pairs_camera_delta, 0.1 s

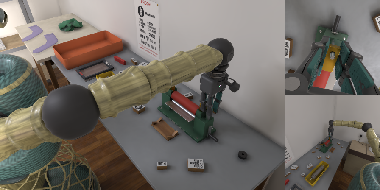R 253 46 837, 6 78 62, -82 39 -42, 22. Camera 722, -6 -79 -61

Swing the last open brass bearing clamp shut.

position x=+0 y=+0 z=+0 rotation rx=+0.1 ry=+0.0 rz=+0.0 grip=+19
